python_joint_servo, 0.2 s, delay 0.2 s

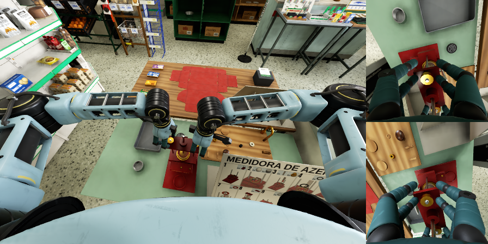R joints 84 38 -97 130 -100 85 117, 320 -78 251, 0 0 -100, -91 41 0, 35, tips 18 -26 131, 19 25 131, -19 26 131, -19 -26 131. L joints 80 34 -92 121 -101 88 64, 354 64 251, 0 0 -100, 91 -40 0, 34, tips 19 25 131, 19 -25 131, -19 -26 131, -19 26 131. Torso joints 803. Base. Camera 124 -2 730, 55 -1 -84, -2 -100 0
right.servo_j([1.465, 0.661, -1.688, 2.261, -1.753, 1.481, 2.034])
right.gripper.move(0.035)
right.move_thumb(0.018, -0.026, 0.131)
right.move_index(0.019, 0.025, 0.131)
right.move_middle(-0.019, 0.026, 0.131)
right.move_ring(-0.019, -0.026, 0.131)
left.servo_j([1.395, 0.596, -1.601, 2.116, -1.766, 1.535, 1.109])
left.gripper.move(0.034)
left.move_thumb(0.019, 0.025, 0.131)
left.move_index(0.019, -0.025, 0.131)
left.move_middle(-0.019, -0.026, 0.131)
left.move_ring(-0.019, 0.026, 0.131)
torso.move(0.803)
base.move(0.000, 0.000, 0.000)

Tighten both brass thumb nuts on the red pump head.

right.servo_j([1.525, 0.644, -1.731, 2.201, -1.716, 1.440, 1.042])
right.move_thumb(0.019, -0.026, 0.131)
right.move_middle(-0.019, 0.025, 0.131)
right.move_ring(-0.019, -0.025, 0.131)
left.servo_j([1.328, 0.602, -1.549, 2.166, -1.799, 1.586, 2.084])
left.gripper.move(0.035)
left.move_index(0.019, -0.026, 0.131)
left.move_ring(-0.019, 0.025, 0.131)
